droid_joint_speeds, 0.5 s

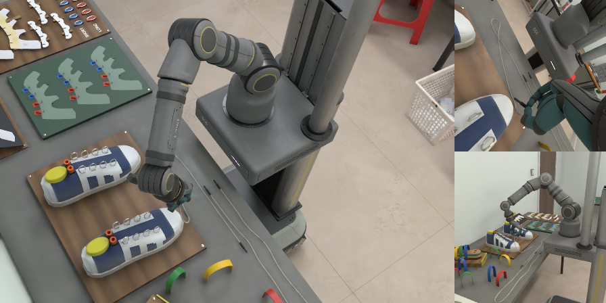R joints 12 41 46 98 163 -76 22, 391 160 922, 18 15 -97, -95 -24 -22, 0, tips 15 32 90, 16 46 92, 5 38 54. Torso joints 576. Base. Camera 720 670 2103, -37 -41 -83, -82 56 9

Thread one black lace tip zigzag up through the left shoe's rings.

[0.27, 0.40, 0.34, -0.19, -0.43, 0.17, 0.34, 1.00, 0.000, 0.000, 0.000, 0.000, 0.000, 0.000, 0.000, 0.000, 0.000, -0.001, 0.000, 0.000, 0.000]
